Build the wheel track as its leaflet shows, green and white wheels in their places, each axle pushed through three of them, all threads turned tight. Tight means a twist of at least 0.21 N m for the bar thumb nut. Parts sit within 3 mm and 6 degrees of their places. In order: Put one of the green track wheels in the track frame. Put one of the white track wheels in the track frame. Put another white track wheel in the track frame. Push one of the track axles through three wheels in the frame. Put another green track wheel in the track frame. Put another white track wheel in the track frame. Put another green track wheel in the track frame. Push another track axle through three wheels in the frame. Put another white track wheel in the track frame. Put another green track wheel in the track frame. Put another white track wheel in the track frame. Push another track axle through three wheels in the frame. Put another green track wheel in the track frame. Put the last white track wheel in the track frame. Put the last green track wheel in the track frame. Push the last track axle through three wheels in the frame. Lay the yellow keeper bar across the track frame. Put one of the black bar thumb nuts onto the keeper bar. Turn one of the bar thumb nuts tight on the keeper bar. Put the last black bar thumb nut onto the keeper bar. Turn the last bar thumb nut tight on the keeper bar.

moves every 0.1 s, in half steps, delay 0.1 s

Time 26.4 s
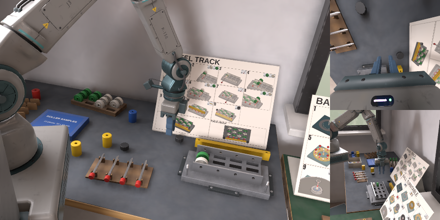C530 R514645466500600500529500596020e471514440

R418500595500504500500
R417500594500504500500
R418500593500506500500
R418500595500506500500
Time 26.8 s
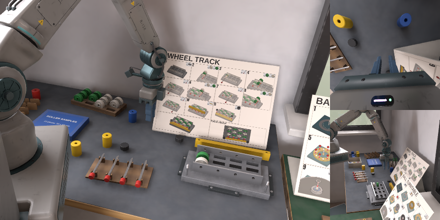C530 R496645486500600500533500594020e458515451

R417500594500506500500
R418500593
R418498593501504502500e437528539
R418500593501506502500
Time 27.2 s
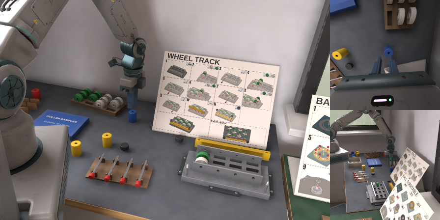C530 R479645506500600500537500593020e444519460

R421502589500506500500
R440510567
R462516542
R484514519
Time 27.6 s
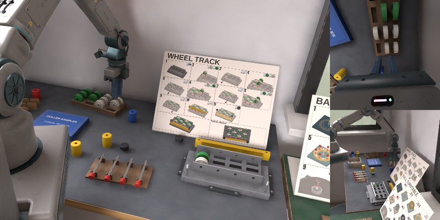C530 R463646523500600499540501592020e433526467

hold
hold
hold
hold
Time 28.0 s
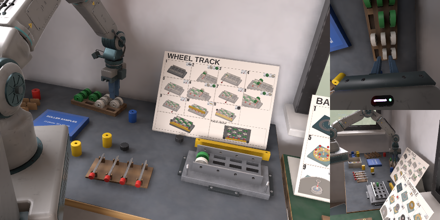C530 R461647526500600500540500592020e432529469

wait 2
R502514499500502500500
R503530498
R503534498
R503524501
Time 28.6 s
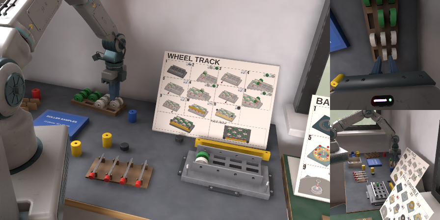C530 R461650525500600500541501591020e432531470

R500512500
R500504500
hold
R500500500500500500486
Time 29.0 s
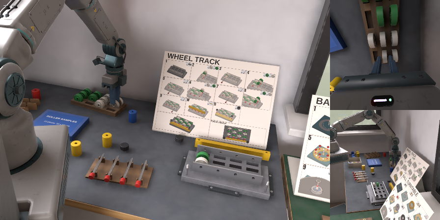C530 R461654526500600500541500591020e433533471

hold
hold
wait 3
R500484500
R502466499
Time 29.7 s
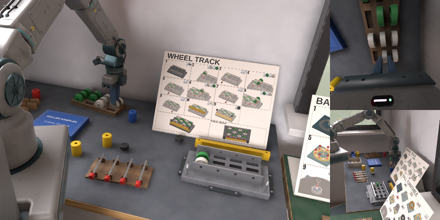C530 R461654526500600500541500591013e433533471

R506436494
R516418483500498500500
R541434456e515442463
R565470427500496500500e535454465
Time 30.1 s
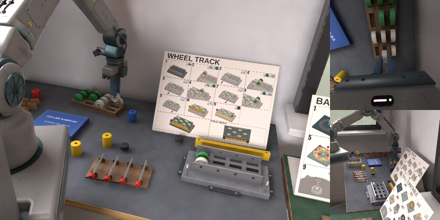C530 R463642524500600500540500591013e433524466

R579494411500494500500e551464464
R586498407500494500500e558468464
R587500404498494501500e561474462
R588500406498494501500e563480461
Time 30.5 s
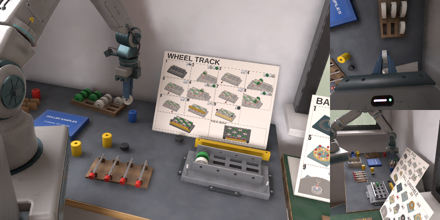C530 R478638507500600500537500593013e442516458

R590500409500494500500e562484459
R591500411500494500500
R592500413500494500500
R593500414500496500500
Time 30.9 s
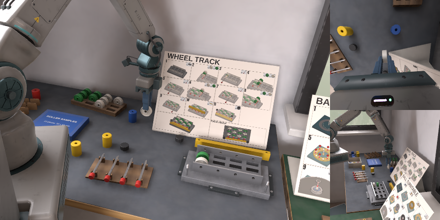C530 R497638488499600500533500594013e456512450

R597500417499496498500
R598500419499494498500
R599500420500494500500
R602500421500494500500e561516458
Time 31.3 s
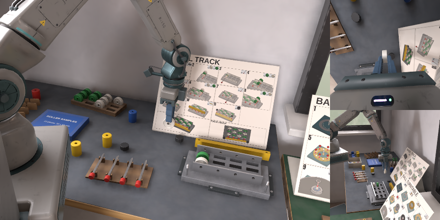C530 R518638470500600500529500596013e470512440

R601500424502494499500e557520460
R592504429
R568512446499496498500
R539522469
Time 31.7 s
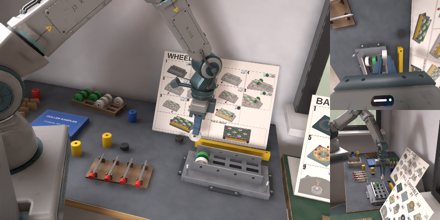C530 R538639454499600501526499597013e483516431

R515530491
R505532497
R500522500
hold
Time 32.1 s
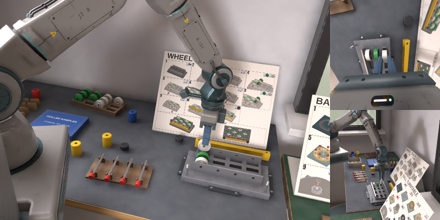C530 R544644450500600500524500597013e488521430

hold
hold
hold
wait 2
R502504499
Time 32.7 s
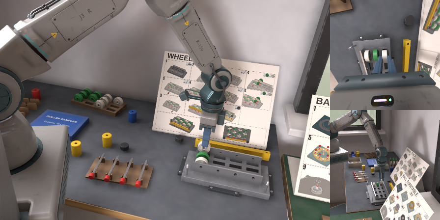C530 R544645450500600500524500597013e488522430

R504508500
R504510500501500502500
R502508499
R499510498
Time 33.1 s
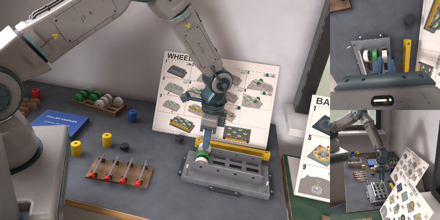C530 R544647450499600500524500597013e489523430

R500510500
R500506500
hold
hold
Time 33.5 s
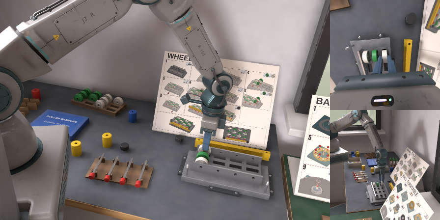C530 R544649450499600500524500597013e490524430

hold
R500506500
R500512500500500500510
R500510500500500500507
hold
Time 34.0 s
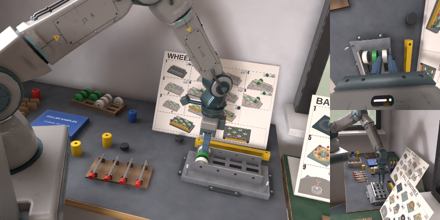C530 R544650450499600500524500597023e490525430

hold
hold
hold
R500486500
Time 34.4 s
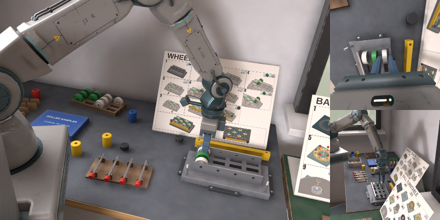C530 R544650450499600500524500597020e490525430

R495474496500504500500
R467472478500526500500
R438482456499550503503
R420490443499566503500
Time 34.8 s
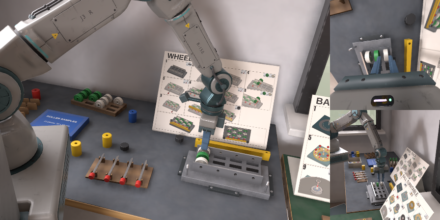C530 R542646448499600501531500595020e488521429

R414496438498572504500e463456497
R410500438499574506500e466462495
R411500435499574506500e470464490
R412500434498574504500e475466487
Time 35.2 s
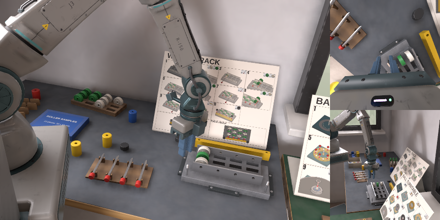C530 R524645435497600501574502567023e481511428

R412500437496574505503
R412500437496574505500
R414502438496570505500
R425506447496560505500
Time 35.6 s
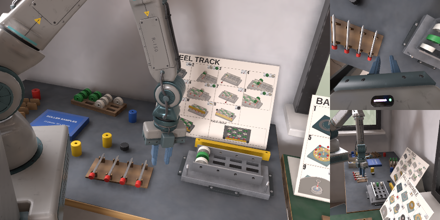C530 R505645422495600501598505518026e476504423

R443514460498546504500
R467526478499526503500
R489532490
R499522498
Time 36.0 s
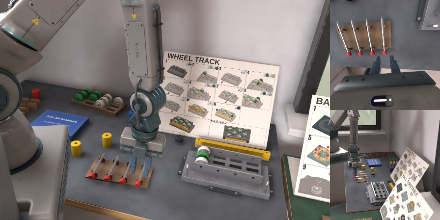C530 R493648413493600502598507484026e480503416

hold
R498500501500500500500
hold
hold
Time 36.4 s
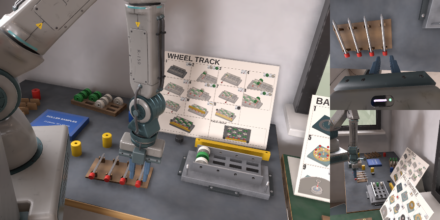C530 R493651413493600502598507483026e483505414

hold
hold
R500520500
R499538503497500499500
R498542501
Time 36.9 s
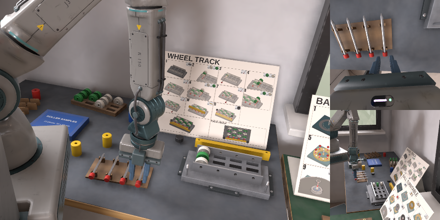C530 R493653413493600501598507483026e484507414

R499532503
R500518500
hold
hold
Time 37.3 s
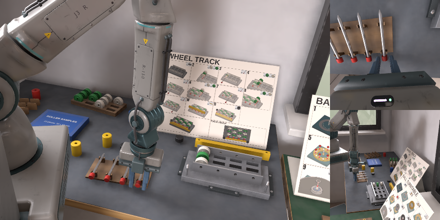C530 R493659413493600500598507483026e491513411

R498500501502500499481
hold
R499500498
hold
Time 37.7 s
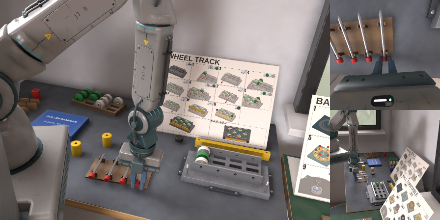C530 R492659413494600501598507484014e492513409

hold
hold
R500486500
R500470500
R503442501
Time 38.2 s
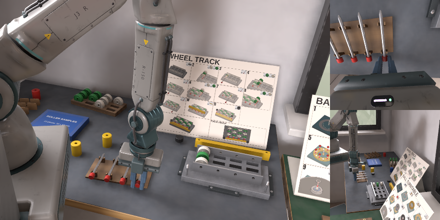C530 R492658413494600501598507484014e491512410

R513426502e411444565
R543438509499502498500e426466567
R577466514499504498500e466498552
R603488514498506497500
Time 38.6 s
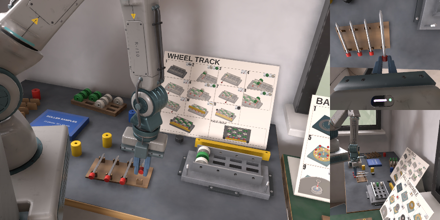C530 R496646414494600502598506483014e476503420

R611498516500506496500
R613500520500506496500
R614500517499506494500
R604504516499504494500
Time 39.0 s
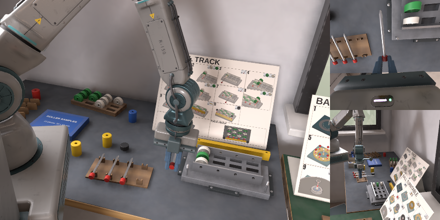C530 R519644417496600501598504479014e479509427

R586506513501504494500
R549504507
R517502501
Re498504508
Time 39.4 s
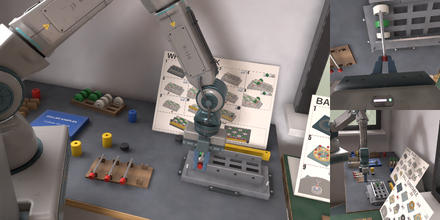C530 R537645420499600501597501476014e484517430

R498500501
hold
hold
hold
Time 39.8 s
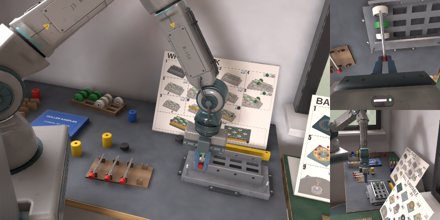C530 R537645420500600501597501476014e484517431

R491500466
R481500432497500499500
R478502415
R479506424
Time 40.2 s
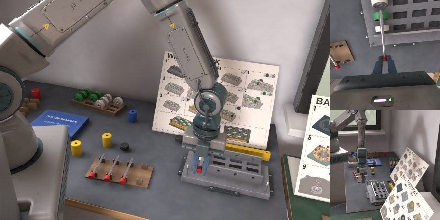C530 R535645413500600500597500476014e485515427

R486518450
R494530475
R499538494
R501538502
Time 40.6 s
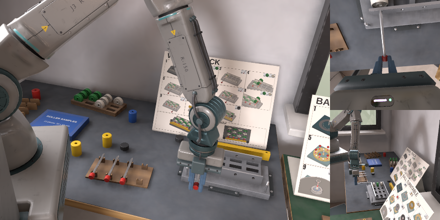C530 R532649402500600500597500476014e489515419

R500528507
R502514511
R502504515
R503500517
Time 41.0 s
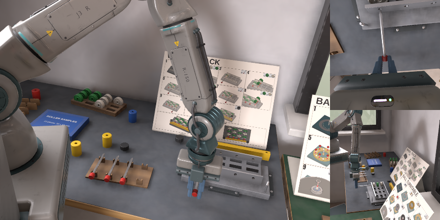C530 R532655403500600500597500476014e492519419

hold
R502500503
hold
R500500500
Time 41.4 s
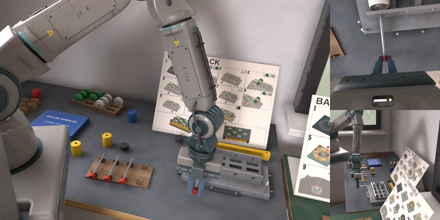C530 R533655405500600500597500476014e492520420

R500500504
R504500521
R510500539
R512500549
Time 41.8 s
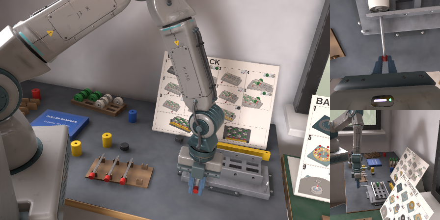C530 R533655407500600500597500476014e492520422

R513500551
R512500549
R513502551
R513502551e485518537
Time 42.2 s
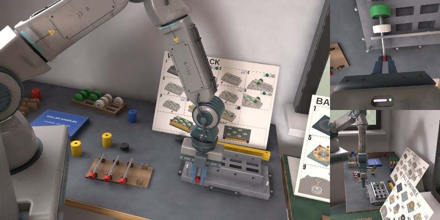C530 R536655417500600500597500476014e489522429

R511502548e485518537
R508502540
R505502527
R502502515
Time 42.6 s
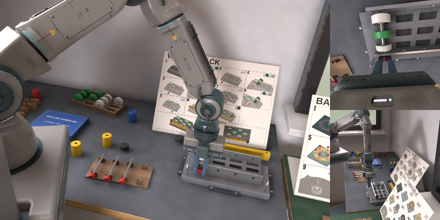C530 R538655427500600499597500476014e486525436

hold
hold
R501502506502500499512
hold
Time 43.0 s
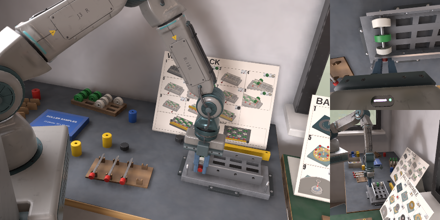C530 R538655428500600499597500476014e486526437

hold
hold
R499494503
R499476503
R491458512500504500500
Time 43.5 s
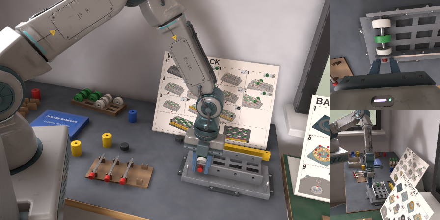C530 R538655428500600499597500476026e486526437

R473446533500514500500
R450454559502524499500
R427474580503534501500
R417494586501542502500
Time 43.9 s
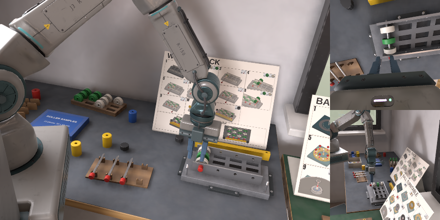C530 R533646435500600499594500467026e477519441

R414500593500544500500e416498561
R411500595500544500497e410502560
R410500593500544500500e411504555
R413502591500544500500e412506547
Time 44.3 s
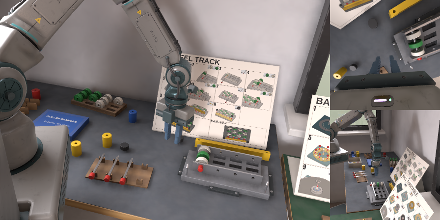C530 R515645454500600499580500439025e460518452

R413502591500542500500e411512543
R411500592500542500500e406514539
R412498594501544502500e406518534
R414500593501544502500
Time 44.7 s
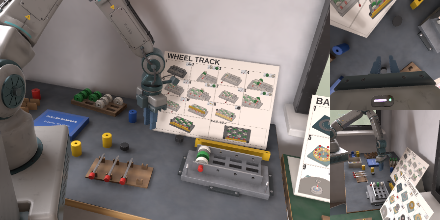C530 R496645473500600499557499418023e440520462

R412502594500544500500
R412500594500542500500
R411500592500542500500
R413500591502544499500
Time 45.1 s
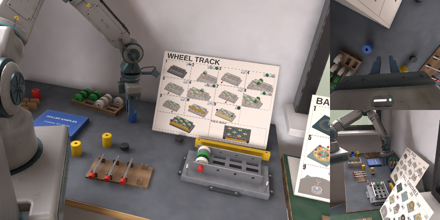C530 R478645493500600499528499404023e421525467

R413500591502544499500e423540512
R411500592501544502497e429544511
R412502594501544502500e438548510
R414502593500544500500
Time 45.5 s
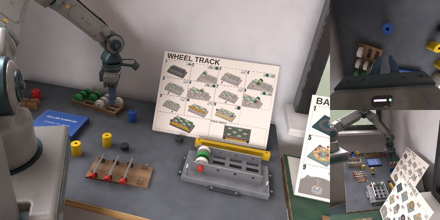C530 R459645513500600499496499400020e404533470

R413500591500544500500
R424504579500538500500
R446514557503526501500
R471518532503516501500
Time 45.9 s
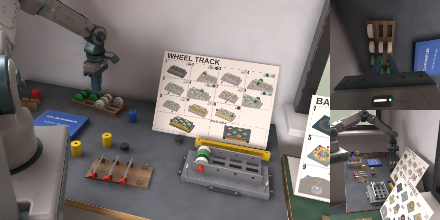C530 R441645532500600499466499406020e395543472

R488510512
R498504501
R500500500
hold
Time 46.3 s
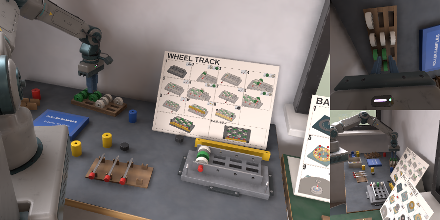C530 R437648536500600500460500409020e394547472

hold
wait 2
R501514502
R502528503499500498500
R502530503
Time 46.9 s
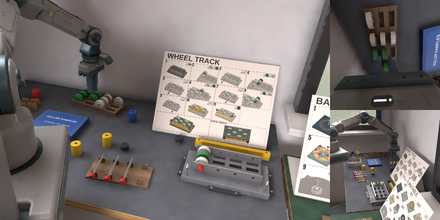C530 R437649536499600500460500409020e394547472

R501522502
R502512499
hold
R500500500
